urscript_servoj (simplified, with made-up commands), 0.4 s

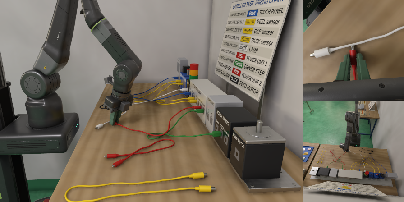R joints 13 35 106 12 57 -158, 363 -97 866, -25 23 -94, 68 73 0, 11. Torso joints 432. Base. Camera 455 -1025 1242, 6 95 -30, 100 -7 -1
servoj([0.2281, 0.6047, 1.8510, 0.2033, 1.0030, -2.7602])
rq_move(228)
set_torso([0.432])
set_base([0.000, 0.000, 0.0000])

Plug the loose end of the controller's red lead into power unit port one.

servoj([0.2511, 0.5308, 1.8033, 0.2272, 1.1064, -2.6469])
rq_move(254)
set_base([0.000, 0.000, 0.0002])
